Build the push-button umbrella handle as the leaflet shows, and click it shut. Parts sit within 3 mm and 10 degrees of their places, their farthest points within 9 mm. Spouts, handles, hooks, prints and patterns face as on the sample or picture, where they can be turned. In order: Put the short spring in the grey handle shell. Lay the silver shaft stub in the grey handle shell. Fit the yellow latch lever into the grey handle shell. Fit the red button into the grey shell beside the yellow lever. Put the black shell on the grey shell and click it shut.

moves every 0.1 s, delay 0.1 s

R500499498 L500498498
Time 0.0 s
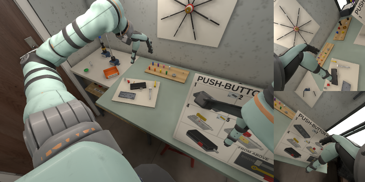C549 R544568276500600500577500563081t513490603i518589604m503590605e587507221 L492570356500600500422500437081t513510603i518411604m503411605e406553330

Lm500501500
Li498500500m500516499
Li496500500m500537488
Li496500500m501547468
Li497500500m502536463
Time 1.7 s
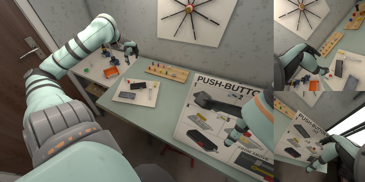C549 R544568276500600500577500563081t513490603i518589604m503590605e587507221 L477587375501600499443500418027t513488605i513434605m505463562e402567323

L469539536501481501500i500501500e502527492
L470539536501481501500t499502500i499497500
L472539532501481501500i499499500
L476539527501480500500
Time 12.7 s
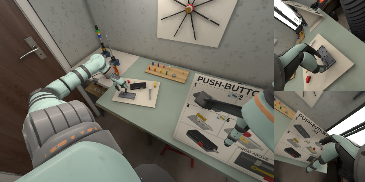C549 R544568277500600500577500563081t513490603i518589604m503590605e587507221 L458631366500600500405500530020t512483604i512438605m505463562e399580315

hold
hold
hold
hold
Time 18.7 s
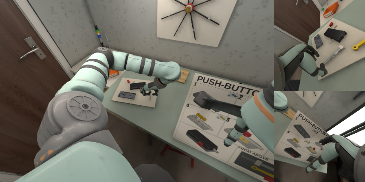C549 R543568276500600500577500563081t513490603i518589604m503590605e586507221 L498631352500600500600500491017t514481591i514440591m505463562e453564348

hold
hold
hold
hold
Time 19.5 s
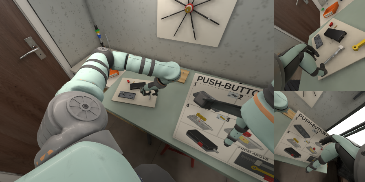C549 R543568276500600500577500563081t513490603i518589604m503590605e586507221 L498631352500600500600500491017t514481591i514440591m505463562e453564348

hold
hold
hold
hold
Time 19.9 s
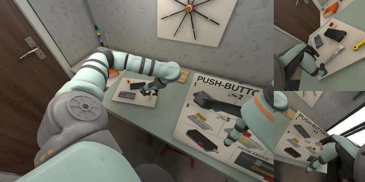C549 R543568276500600500577500563081t513490603i518589604m503590605e586507221 L498631352500600500600500491017t514481591i514440591m505463562e453564348

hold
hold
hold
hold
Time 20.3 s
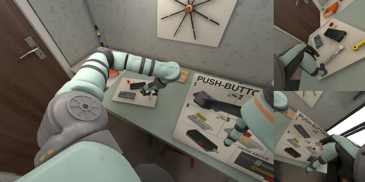C549 R543568276500600500577500563081t513490603i518589604m503590605e586507221 L498631352500600500600500491017t514481591i514440591m505463562e453564348

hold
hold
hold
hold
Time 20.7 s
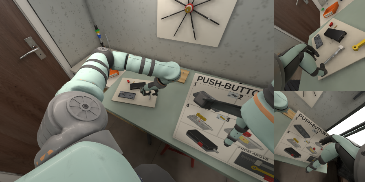C549 R543568276500600500577500563081t513490603i518589604m503590605e586507221 L498631352500600500600500491017t514481591i514440591m505463562e453564348

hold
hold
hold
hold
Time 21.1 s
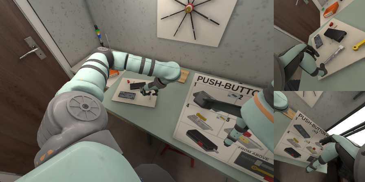C549 R543568276500600500577500563081t513490603i518589604m503590605e586507221 L498631352500600500600500491017t514481591i514440591m505463562e453564348

L499500498t500499500i500501500
L499503498t500495500i500505500
L499507498
L499509498
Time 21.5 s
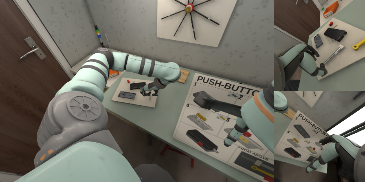C549 R543568276500600500577500563081t513490603i518589604m503590605e586507221 L498633352500600500600500491013t514479591i514443592m505463562e453566348

L499510499t500499499i500501499
L500510499t500501500i500501500
L500508498t500502500i500501500
L500505499t500499499i500504499m500500499
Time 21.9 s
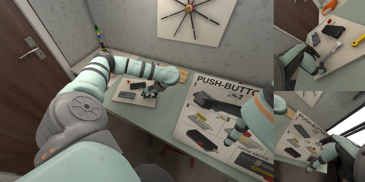C549 R543568276500600500577500563081t513490603i518589604m503590605e586507221 L498638352500600500600500491010t514477590i515445591m505463562e454570347

L500502499t501496500i501504500m500500501
L499501499i501505500m500500501
Lt500496501i500504501m500500501
Lt500497500i500504501
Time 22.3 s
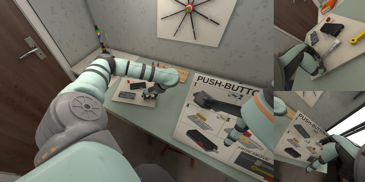C549 R543568276500600500577500563081t513490603i518589604m503590605e586507221 L498640352500600500600500491005t515474590i515449591m505464563e453571346

Li500504500
Lt500498500i501505500
Lt500497500i501505500
L501499498t500496500i500503500
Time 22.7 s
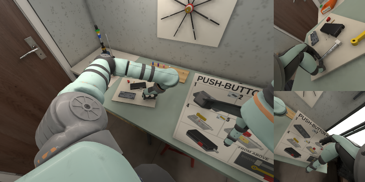C549 R544568277500600500577500563081t513490603i518589604m503590605e586507222 L497639352500600500600500491001t515471591i516453592m505464563e454571347

Lt500499499i500501499m500500499
Lt500497498i500503498m500500498
L500499499t501495497i501505497m500500497
L500495499
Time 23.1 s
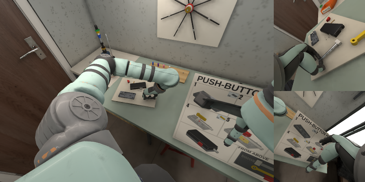C549 R544568277500600500577500563081t513490603i518589604m503590605e586507222 L498640352500600500600500491000t515470590i516454591m505463561e454571347

L500490499t501495498i501506498m500500497
L500483498
L500477498t500494497i501506497m500500497
L498479499500497500500
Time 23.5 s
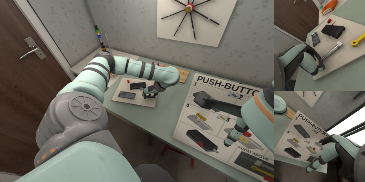C549 R543568276500600500577500563081t513490603i518589604m503590605e586507221 L498635352500600500600500490000t515470590i516455592m505463558e453565348

L497484500500493500500
L495490501500488500500m500500497
L492495502501482500500
L489498503501476500500
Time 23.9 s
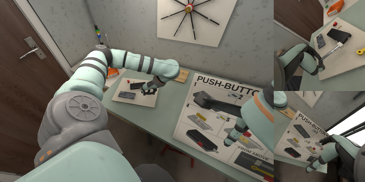C549 R544568276500600500577500563081t513490603i518589604m503590605e586507222 L496629353500600501600500505000t514470590i516455592m505463555e451561348

L487499504501471500500
L486499504501468500500t501494498m500499499
L486499504500468501500
L486500504500468501500
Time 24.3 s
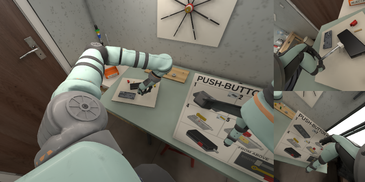C549 R543568276500600500577500563081t513490603i518589604m503590605e586507221 L490629355499600502588500548000t514470590i516455592m505463554e447558348

L486500504501468500500
L486501504501468500500
L487501504501470501500
L489501503501474501500
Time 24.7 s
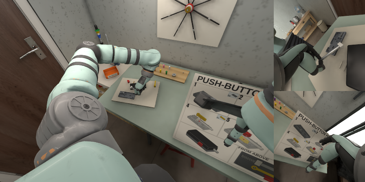C549 R543568276500600500577500563081t513490603i518589604m503590605e586507221 L484631357497600502554500584000t515470590i516455592m505462553e440556347

L491501502500479500500
L493501501500486500500
L496501499500492500500
hold
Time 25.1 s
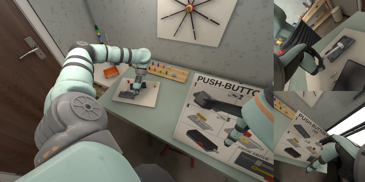C549 R544568276500600500577500563081t513490603i518589604m503590605e586507221 L481632358496600501528500596000t515470590i516455592m505462553e437556346

hold
hold
L500499499502498505500
L500501499503497508500
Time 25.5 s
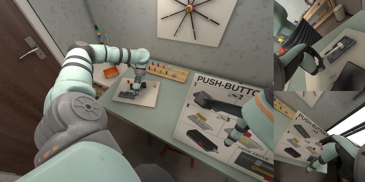C549 R544568276500600500577500563081t513490603i518589604m503590605e586507221 L480632358495600501526500596000t515470590i516455592m505462553e437556346

L500502499
L500504498
L499505498
L499505499
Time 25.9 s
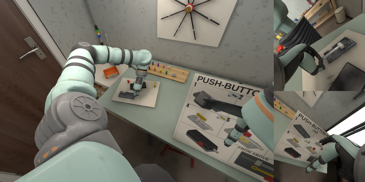C549 R544568276500600500577500563081t513490603i518589604m503590605e586507221 L480634358489599503524500597000t515470590i516455592m505462553e438557346

L500503499
L500501499
L499500499
L498499499
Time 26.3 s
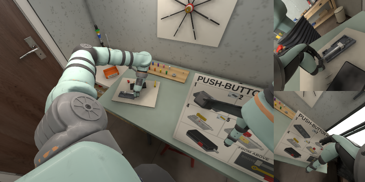C549 R544568276500600500577500563081t513490603i518589604m503590605e586507221 L480636359489599503524500597000t515470590i516455592m505462553e439559346

L498500499
L498501499
L499500499
L500500499500500501500
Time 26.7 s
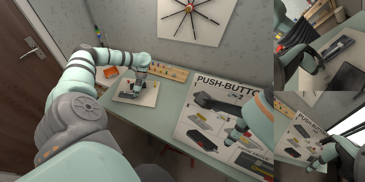C549 R544568276500600500577500563081t513490603i518589604m503590605e586507221 L479637359489599503524500597000t515470590i516455592m505462553e439559346

hold
hold
hold
hold
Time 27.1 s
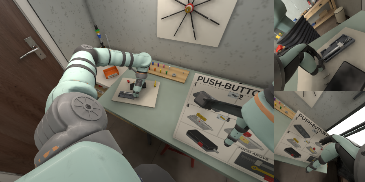C549 R544568276500600500577500563081t513490603i518589604m503590605e586507221 L479637359488599503524500597000t515470590i516455592m505462553e439559346

hold
hold
hold
hold
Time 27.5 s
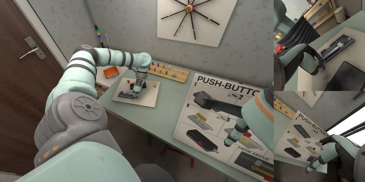C549 R544568276500600500577500563081t513490603i518589604m503590605e586507221 L479637359489599503524500597000t515470590i516455592m505462553e439559346

hold
hold
hold
L500499498t501496498i501505497
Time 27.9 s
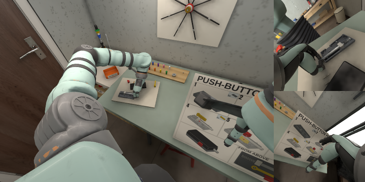C549 R544568276500600500577500563081t513490603i518589604m503590605e586507221 L479637359489599503524500597000t515470590i516455592m505462553e439559346

Lt500499499i500502499
L500499499t500501500i500499500
Lt500501500i500498500
Lt500502500i500498500
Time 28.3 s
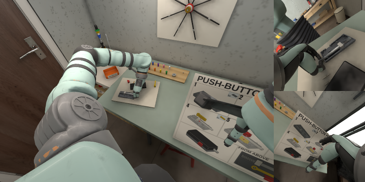C549 R544568276500600500577500563081t513490603i518589604m503590605e586507221 L479638359489599503524500597000t515471590i516454592m505462553e439560346

Lt500502500i500498500
L500496499t500506500i499493500m500500501
L500494499t500505500m500501504
L500490498t500502500m500501506
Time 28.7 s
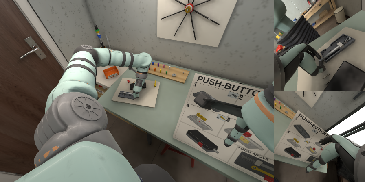C549 R544568276500600500577500563081t513490603i518589604m503590605e586507221 L479637359488599503524500597004t514473590i515451592m505462553e439559346

L500488498m500501506
L500487498i500499500m500500505
L500487499
L499490499
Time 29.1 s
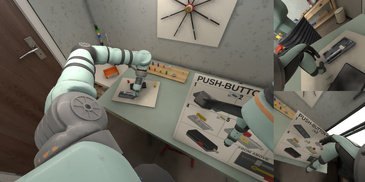C549 R544568276500600500577500563081t513490603i518589604m503590605e586507221 L480633359489599503524500597009t514475590i515446592m505464561e438556346

L500493499m500500501
hold
hold
hold
